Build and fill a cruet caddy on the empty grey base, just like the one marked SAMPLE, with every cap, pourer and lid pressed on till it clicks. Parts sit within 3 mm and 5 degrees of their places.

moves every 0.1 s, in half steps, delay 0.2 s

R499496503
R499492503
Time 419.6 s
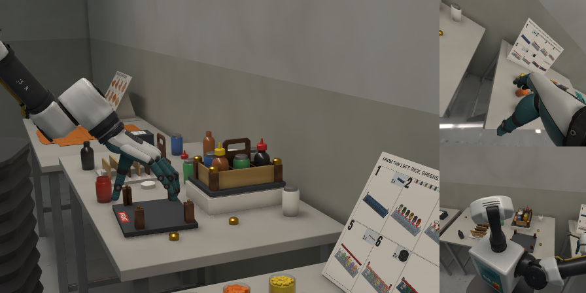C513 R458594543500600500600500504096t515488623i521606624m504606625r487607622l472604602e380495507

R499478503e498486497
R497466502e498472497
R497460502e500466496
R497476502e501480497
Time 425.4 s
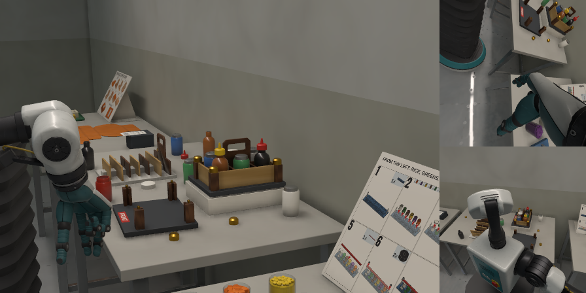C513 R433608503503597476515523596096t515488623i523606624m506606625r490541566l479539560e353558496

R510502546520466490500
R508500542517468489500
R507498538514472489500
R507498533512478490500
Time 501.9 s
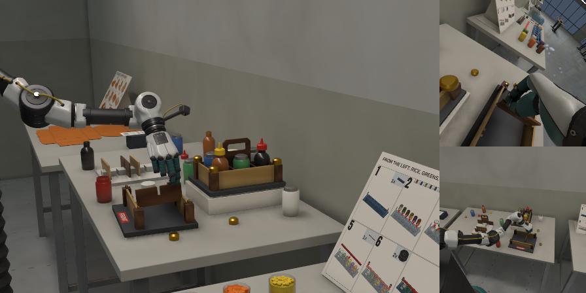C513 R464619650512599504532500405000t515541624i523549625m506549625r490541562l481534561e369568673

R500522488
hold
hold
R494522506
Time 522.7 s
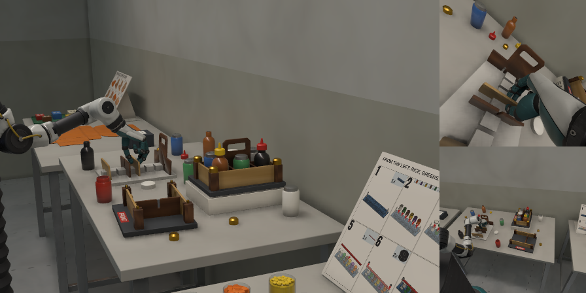C513 R421633769500600500593500538009t515534625i524558626m506558626r490540566l479539559e334599715

Rt500506500i500494500m500494500
Rt500504499i499498499m500498499
R497498499t501512495i498495497m500495496r500500498l500500498
Rt502520491i497492495m500492494r500500497
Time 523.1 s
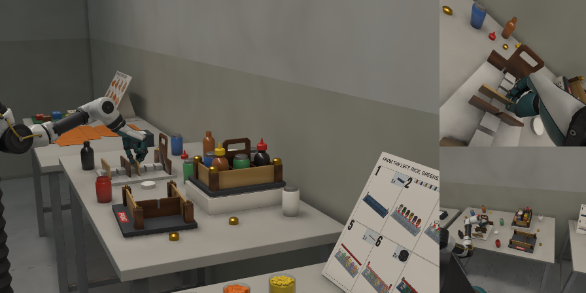C513 R421633769500600500593500538003t515536626i524554626m506554627r490540566l479539559e334599715

Rt502522490i498490495m499491494l501500497
Rt502521492i498489496m499490495r500500497
Rt502520492r500500497l501501497
hold
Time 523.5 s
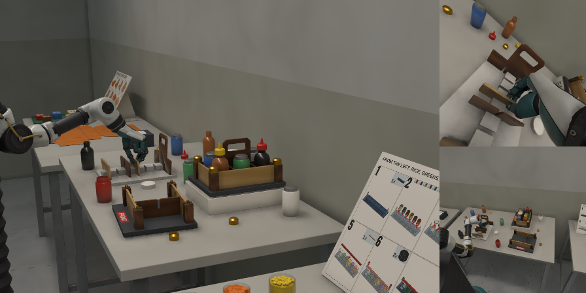C513 R421633769500600500593500538000t515539624i524554625m506554625r490540563l479539557e334599715

Rr500500497l500500498
Rl501499501
hold
Rr500501499
Rl501499502
hold
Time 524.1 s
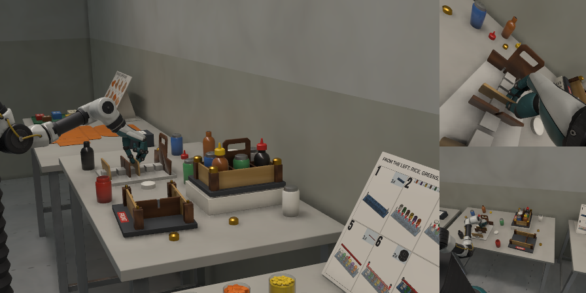C513 R421633769500600500593500538000t515539624i524554626m507554625r490541559l480538557e334599715

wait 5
R497476499
R497452499
R500426493500504500500
R506414480500508500500
R520426442500520500500
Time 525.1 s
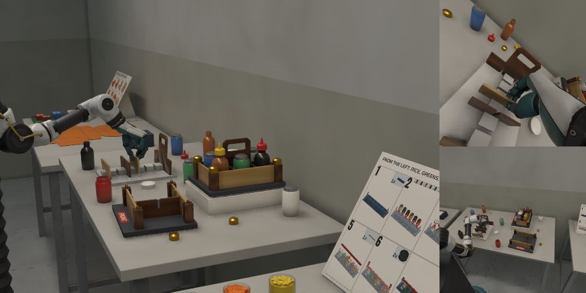C513 R421627769500600500593500537000t515539624i524554626m507554625r490541559l480538557e335599715

R533450406500530500500
R539472385500538500500
R542484379500540500500
R539490378500540500500
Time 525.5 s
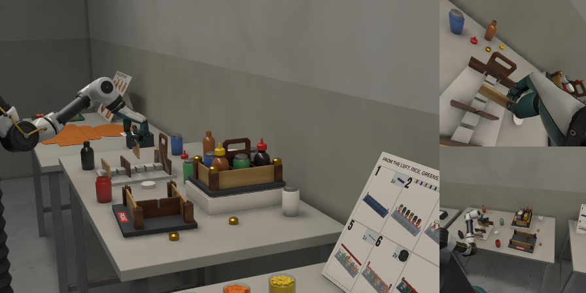C513 R427614754501600500598499521000t515539624i524554626m507554625r490541559l480538557e343596703

R536492380500540500500
R534492381500542500500
R533492380500542500500
R530492379500542500500
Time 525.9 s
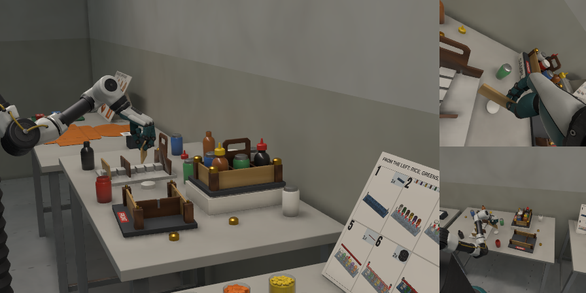C513 R435613728500600501600500491000t515539624i524554626m507554625r490541559l480538557e350589681

R530492379499542498500
R528492380499542498500
R526490380500542500500
R524490378500544500500
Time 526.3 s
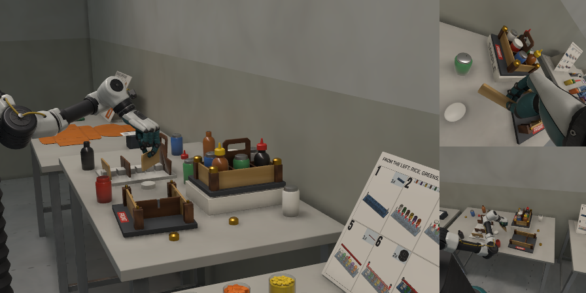C513 R442612702501600501592499461000t515539624i524554626m507554625r490541559l480538557e355575660

R524492378498544501500
R522492377498544501500
R519492377499544498500
R517490378499544498500
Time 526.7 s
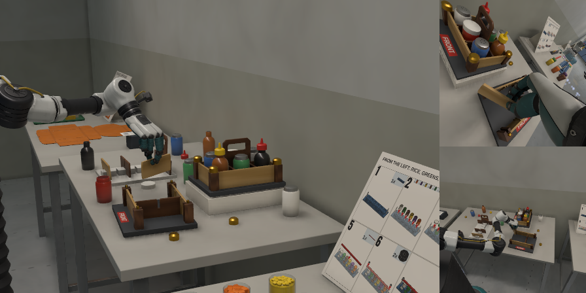C513 R448611675500600500575500433000t515539624i524554626m507554625r490541559l480538557e359557648

R515490377499546498500
R512494374499546498500
R509498380499544498500
R504516410498532501500
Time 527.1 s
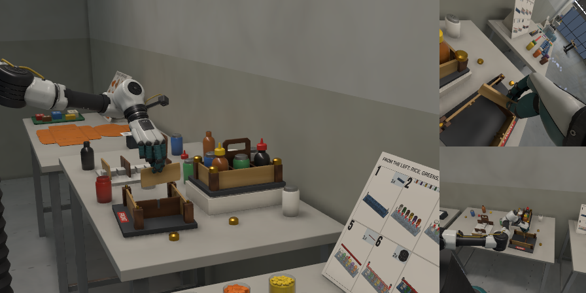C513 R452610648502600500548499413000t515539624i524554626m507554625r490541559l480538557e361550646

R498530449498520501500
R497524483
R494506499497502499500
hold
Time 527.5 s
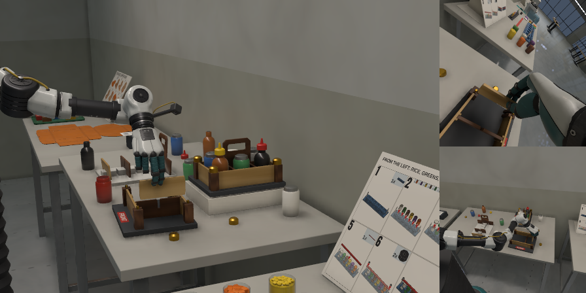C513 R454615631501600500529500404000t515539624i524554626m507554625r490541559l480538557e363559654

R495496503
hold
hold
hold
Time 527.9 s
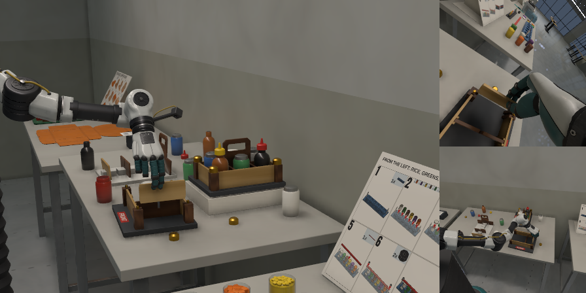C513 R454615631502600499529499404000t515539624i524554626m507554625r490541559l480538557e363559655

hold
R495494503
R493492504
hold
hold
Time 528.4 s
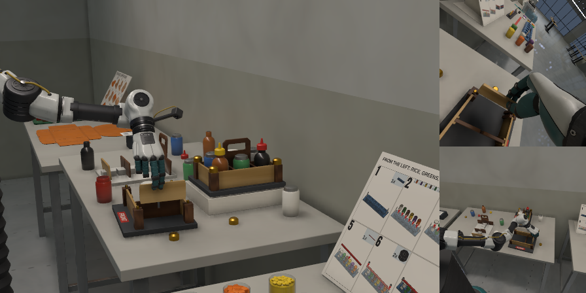C513 R454615632502600499529499404000t515539624i524554626m507554625r490541559l480538557e363559654

hold
R495508503
R493522504500502496500
R493526504
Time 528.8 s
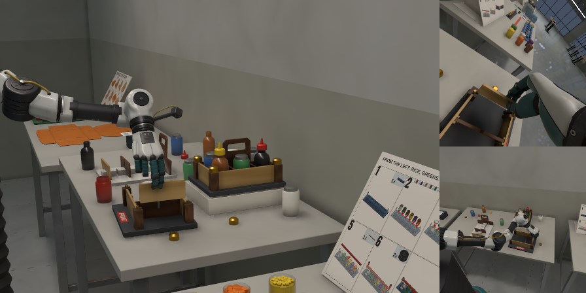C513 R454615632502600499529499404000t515539624i524554626m507554625r490541559l480538557e363560655

R494524502
R497512502
hold
hold
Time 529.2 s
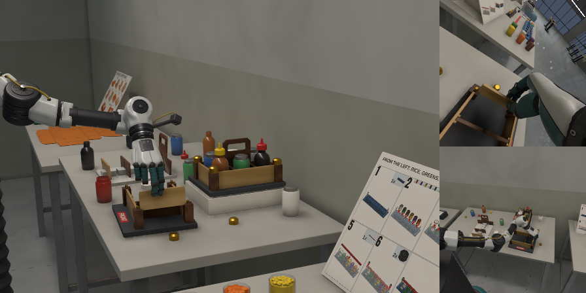C513 R454621632503600499528498404000t515539624i524554626m507554625r490541559l480538557e363563657

hold
R496518500
R496542500
R495550503
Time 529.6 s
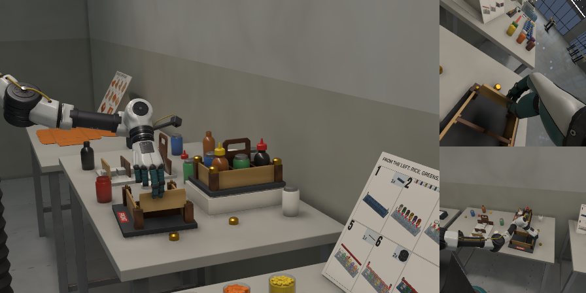C513 R454623632503600499528498404000t515539624i524554626m507554625r490541559l480538557e363564658

R498540504
R497520502
hold
R494496502
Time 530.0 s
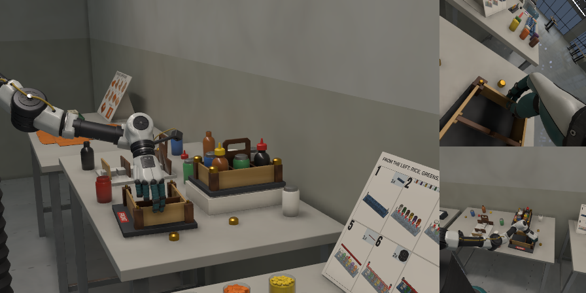C513 R454632632503600499528498404000t515539624i524554626m507554625r490541559l480538557e364569666

hold
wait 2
Rt501510497i499495498m499495498l500499501
Rt501500500i500499500m500499500l500500501
Rt500498500i500502500m500502500l500501500
